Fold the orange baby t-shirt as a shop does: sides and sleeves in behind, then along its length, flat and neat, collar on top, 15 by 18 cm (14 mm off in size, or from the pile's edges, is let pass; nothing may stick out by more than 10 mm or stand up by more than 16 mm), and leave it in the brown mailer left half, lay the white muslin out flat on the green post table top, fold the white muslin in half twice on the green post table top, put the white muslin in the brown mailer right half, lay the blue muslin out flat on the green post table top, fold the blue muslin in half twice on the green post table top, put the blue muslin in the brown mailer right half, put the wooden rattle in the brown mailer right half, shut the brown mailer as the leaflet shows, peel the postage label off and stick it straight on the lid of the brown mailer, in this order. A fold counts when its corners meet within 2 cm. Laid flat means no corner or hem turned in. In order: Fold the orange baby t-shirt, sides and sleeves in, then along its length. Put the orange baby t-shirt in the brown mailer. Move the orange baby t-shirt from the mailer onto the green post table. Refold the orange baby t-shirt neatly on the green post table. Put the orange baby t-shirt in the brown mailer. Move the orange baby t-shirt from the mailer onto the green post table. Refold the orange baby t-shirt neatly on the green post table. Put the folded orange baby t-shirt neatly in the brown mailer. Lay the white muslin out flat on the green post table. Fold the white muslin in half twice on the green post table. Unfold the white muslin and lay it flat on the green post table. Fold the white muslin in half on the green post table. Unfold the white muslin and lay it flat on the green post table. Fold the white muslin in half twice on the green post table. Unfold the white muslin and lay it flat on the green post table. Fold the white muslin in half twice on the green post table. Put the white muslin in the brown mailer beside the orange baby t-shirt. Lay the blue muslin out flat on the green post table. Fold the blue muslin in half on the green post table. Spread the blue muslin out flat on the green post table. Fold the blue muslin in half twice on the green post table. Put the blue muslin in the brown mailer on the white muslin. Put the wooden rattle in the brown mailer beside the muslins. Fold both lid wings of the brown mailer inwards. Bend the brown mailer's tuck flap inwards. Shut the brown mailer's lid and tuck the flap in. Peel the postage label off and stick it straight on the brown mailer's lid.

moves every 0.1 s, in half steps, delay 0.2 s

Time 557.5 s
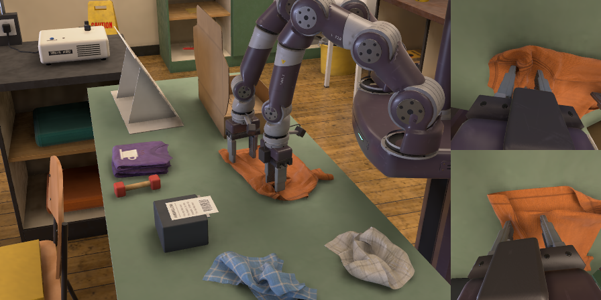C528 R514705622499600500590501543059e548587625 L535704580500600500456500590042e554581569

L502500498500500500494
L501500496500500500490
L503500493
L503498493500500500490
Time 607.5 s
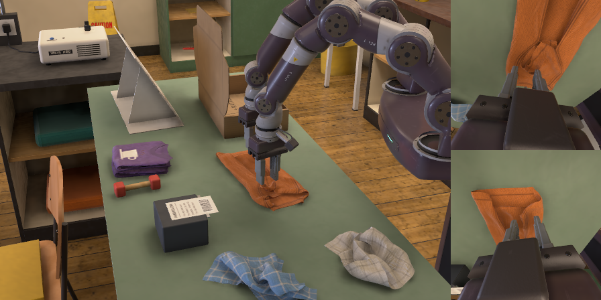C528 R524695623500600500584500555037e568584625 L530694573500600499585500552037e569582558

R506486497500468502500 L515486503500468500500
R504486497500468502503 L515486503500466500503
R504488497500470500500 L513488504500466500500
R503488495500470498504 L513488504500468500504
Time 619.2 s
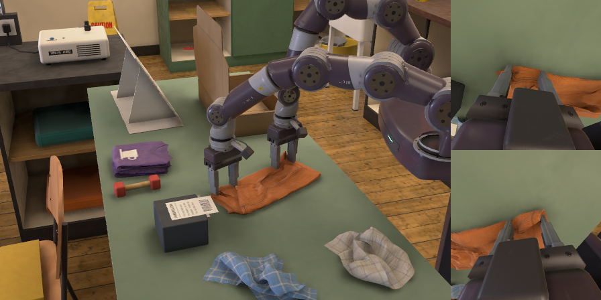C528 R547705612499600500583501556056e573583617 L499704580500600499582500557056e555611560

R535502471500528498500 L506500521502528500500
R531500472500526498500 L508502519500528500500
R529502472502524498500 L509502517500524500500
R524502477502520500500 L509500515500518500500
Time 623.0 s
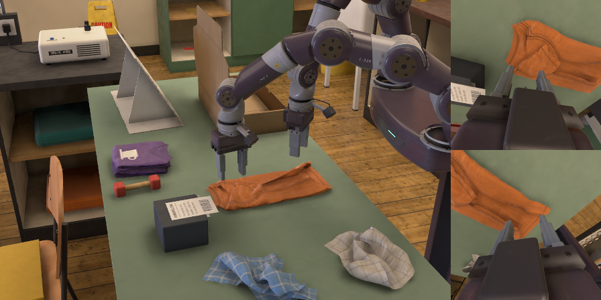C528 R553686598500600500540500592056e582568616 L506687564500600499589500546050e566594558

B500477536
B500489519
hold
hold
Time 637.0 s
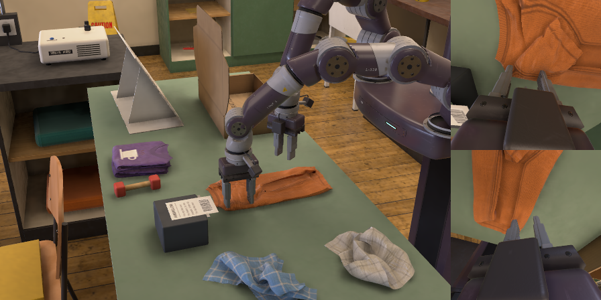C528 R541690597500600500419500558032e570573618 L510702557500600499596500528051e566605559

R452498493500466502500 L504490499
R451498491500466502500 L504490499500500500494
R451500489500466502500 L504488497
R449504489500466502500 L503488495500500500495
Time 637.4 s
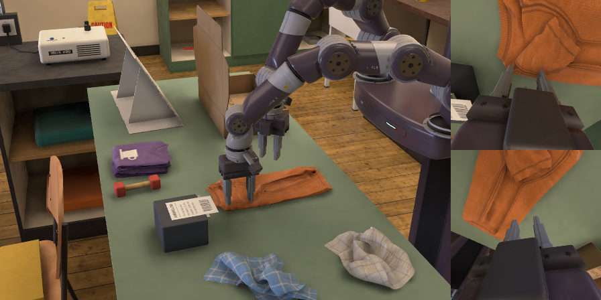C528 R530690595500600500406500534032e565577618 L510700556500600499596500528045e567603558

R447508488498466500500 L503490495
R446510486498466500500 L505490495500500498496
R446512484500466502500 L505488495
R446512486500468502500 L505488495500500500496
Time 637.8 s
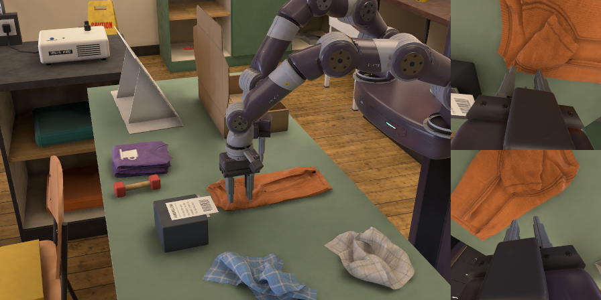C528 R518691592501600500400501508032e559585617 L510698555500600499596500528036e567601558

R451512487498470502500 L507490495
R457510488498472502497 L507490497
R468508490498478502500 L506492497
R476506492498484500500 L504494497
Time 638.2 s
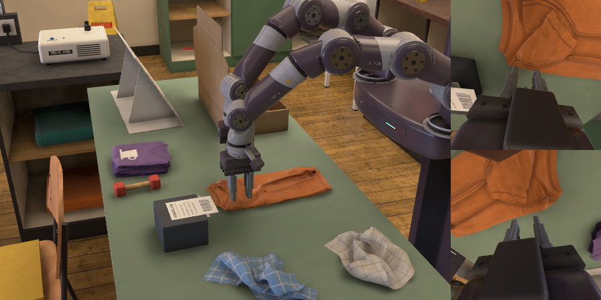C528 R507694589500600500401501483032e553594615 L511696554500600499596500528032e568599557

R487502496500492500500
L502498500500500500497
hold
hold
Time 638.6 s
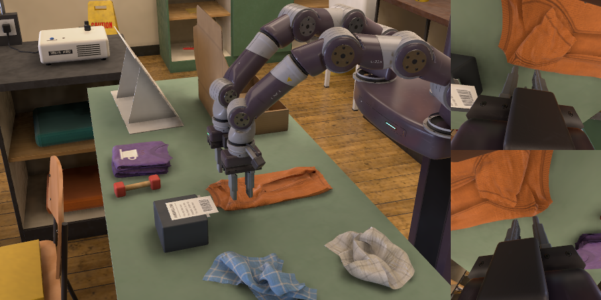C528 R502695588501600500404501473029e552598615 L511695554500600499596500528032e568598557

hold
hold
B504500500
B514501501
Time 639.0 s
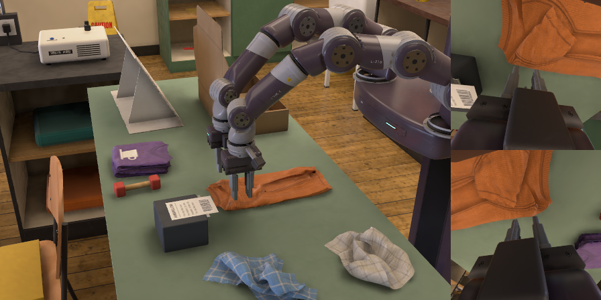C528 R502695588500600500404500473029e552598615 L511695553500600499596500528029e568599557

B525501501
R495504497500500500500 B528501500
R496502499 B521501500
hold
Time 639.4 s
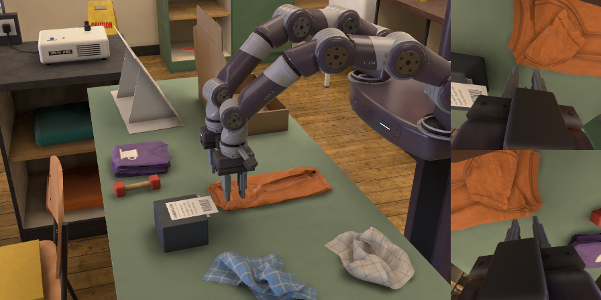C528 R493695585500600500404500473029e543598612 L503696550500600499596500528029e560599554

hold
hold
L502496502
hold
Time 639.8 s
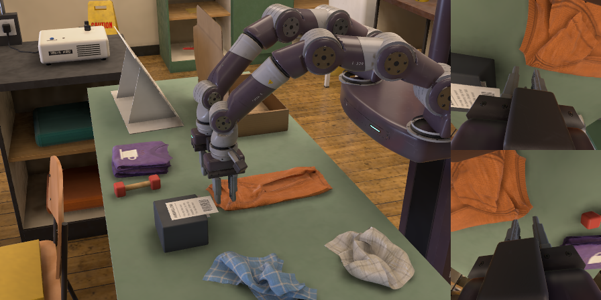C528 R492694584499600500404499473029e542597611 L502694550500600499596500528029e558598553

hold
hold
hold
hold
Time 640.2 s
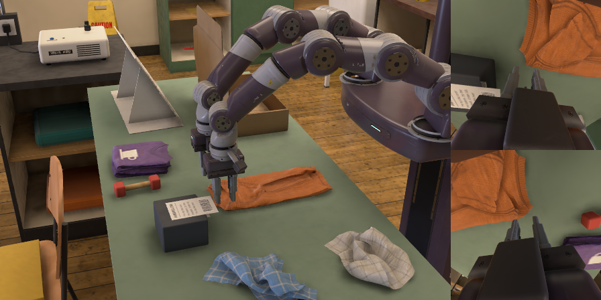C528 R491695584500600500404500473029e541598611 L500695550500600499596500528029e558599553

hold
R502508502 L503508504
R504516501 L506516509500500500497
R506518501 L508518511
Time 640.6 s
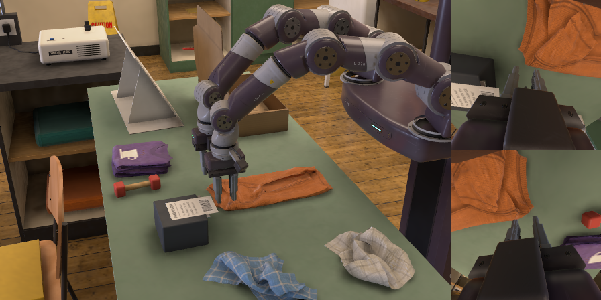C528 R491696584500600500404500473029e541598611 L501696550500600499596500528029e558599553

R506518501 L506518509
R504518501 L505518505
R502518502 L502516502
R502520502 L502516500
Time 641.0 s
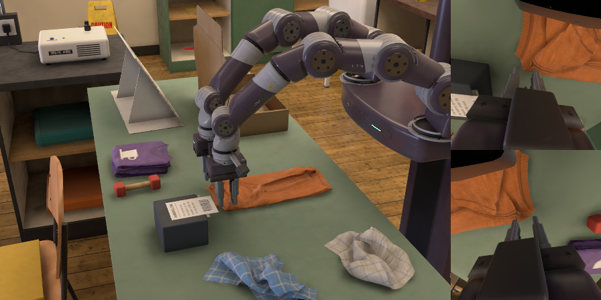C528 R492700584500600500404500473029e541601611 L502700552500600499596500528026e557601554

R502520500 L502516500
R502510500 L502510502
L502502502
R502498502500500500497
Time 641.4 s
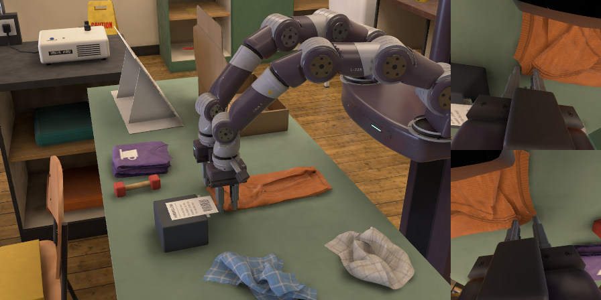C528 R492704584500600500404500473029e540604611 L502704552500600499596500528026e556604554

hold
hold
hold
hold
hold
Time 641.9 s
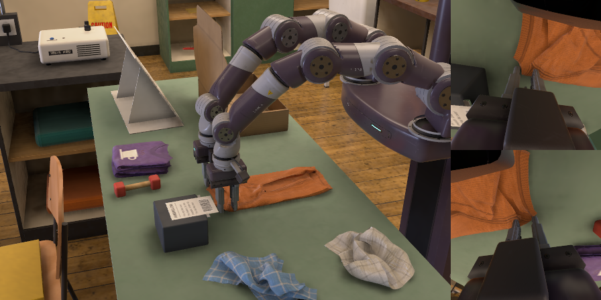C528 R492704584500600500404500473026e540604611 L502704552500600499596500528026e556604554

R502498500500500500503
R502496502
hold
hold
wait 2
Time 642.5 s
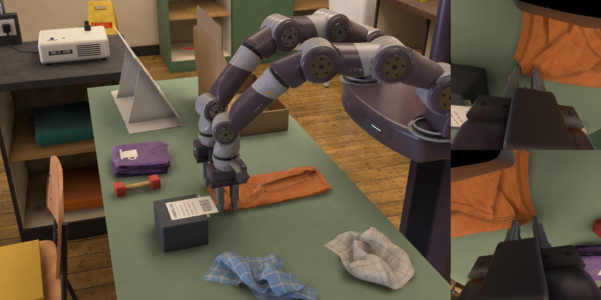C528 R492704584500600500404500473029e540603611 L502704552500600499596500528026e556604554

hold
R502500500
R502502500 L502500500
R502502500 L502502500
R502502502500500502497
R502504502
R502504500 L502502502
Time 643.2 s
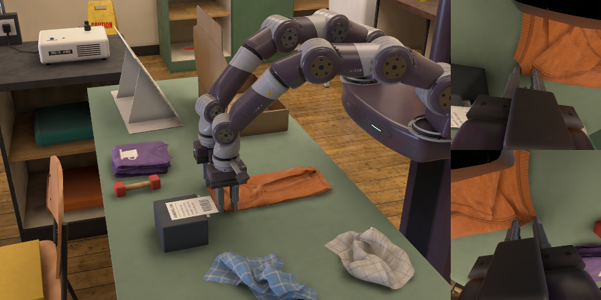C528 R492705584500600500404500473026e540604610 L502704552500600499596500528026e556604554

R502504502500500500497 L502502502500500500497
L504502501
R504502501500500500495 L504502501500500500496
R507504503 L504502501
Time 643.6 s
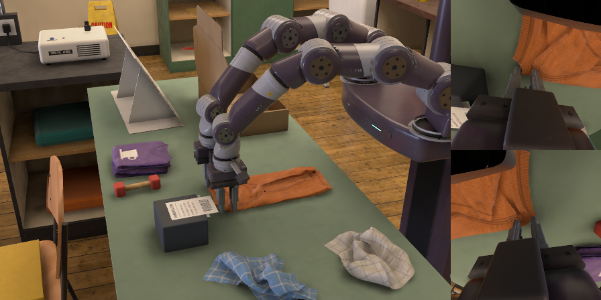C528 R492705584500600500404500473023e540604610 L502705552500600499596500528023e556604554

R507504503500500500496 L506502501500500500495
hold
R507504503500500500496 L504502501500500500496
L506502501
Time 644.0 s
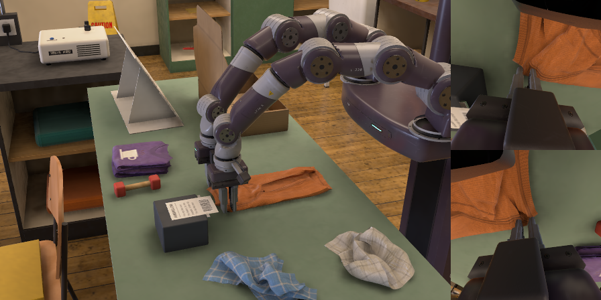C528 R493705584500600500404500473015e540604611 L503705552500600500596500528014e557604554

R507504503502500500497 L506504501500500500497
R509504502 L506502501
R509504502500500500495
L506502501498500500495
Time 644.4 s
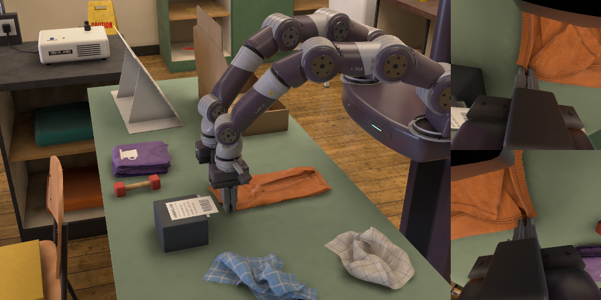C528 R494705585500600500404500473006e540603610 L504705552500600500596500528007e557603554

R507504503
R509504504 L507502503
hold
hold
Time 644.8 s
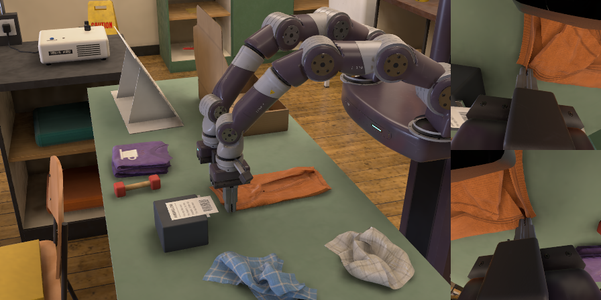C528 R494705585499600499404499473002e541602611 L504705553500600499596500528003e557603555

hold
R504502501
L504500499
R504500501 L504498499
L502498500
R502498502
L502496500
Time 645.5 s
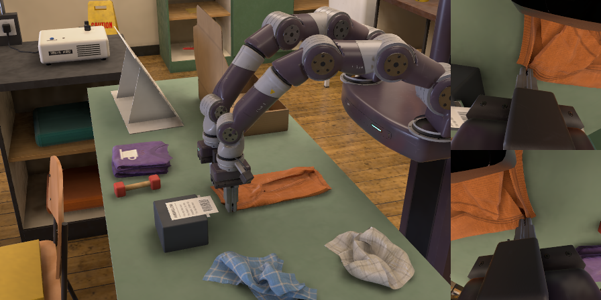C528 R495705585500600500404499473002e541602611 L504705553500600499596500528003e557602555

R502498502
hold
hold
hold
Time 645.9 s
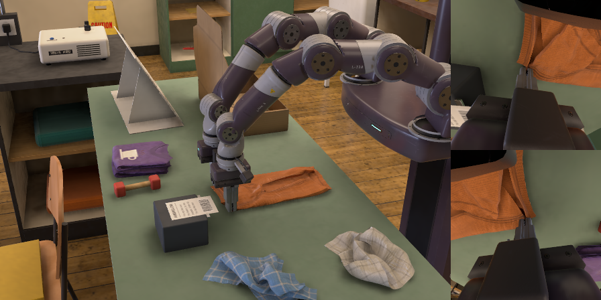C528 R495705585500600500404500473002e541602611 L504704552500600499596500528003e557602555

R504488501 L502490502
R504478501 L504478501
R507466503 L507468503
R509458502 L509462502
R513452504 L513454504500500502500
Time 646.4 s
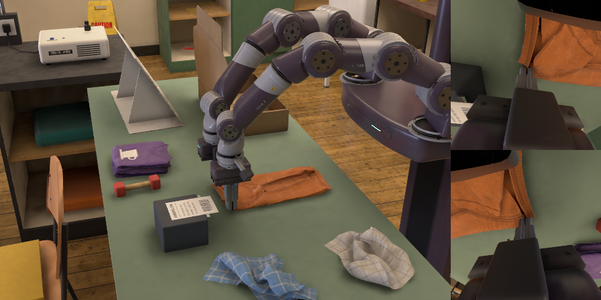C528 R495702585500600500404500473002e542598611 L505701553500600499596500528003e558599555

R517450505498500502500 L515450505501500504500
R523450506497500505500 L522450506501500506500
R528454507495500507500 L526452507501500508500
R532456508495500507500 L530456509500500508500
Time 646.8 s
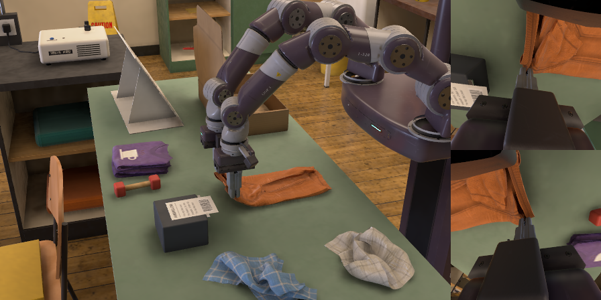C528 R498691586498600499404497473002e546587613 L507691554497600499596503528003e563588555

R534460510493500507500 L532460510500500510500
R539466511492500510500 L537466511502502512500
R541470513492500510500 L539470513502502512500
R541476513494498509500 L539476511500500512500
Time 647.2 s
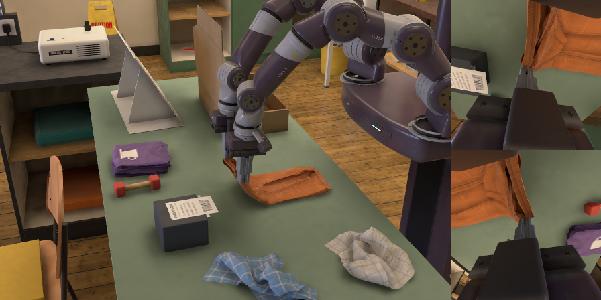C528 R505682588491599494404490474002e554575617 L514682555489599500595511528003e572576556

R539484511496498509500 L536484509500500510500
R532490508497500507500 L530490509500500508500
R523494506497500505500 L524492508499500506500
R513496504
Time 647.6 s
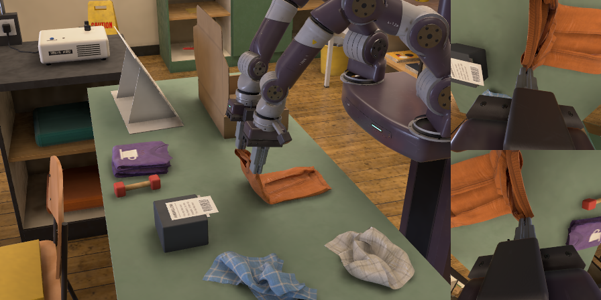C528 R514678590484598489405481474002e562568620 L522678558480598500594519528003e580569557

L504498501
hold
hold
hold
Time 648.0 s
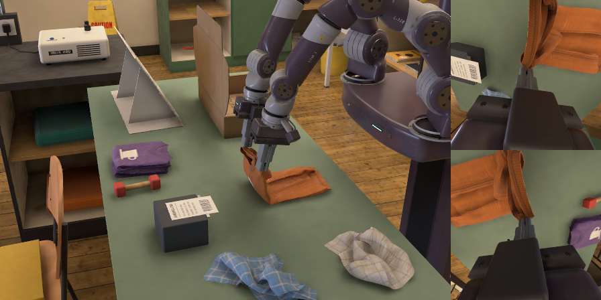C528 R516678591482598488406480474002e563567620 L524677559479598500594521528003e581568558

hold
R502498500500500502500
hold
hold
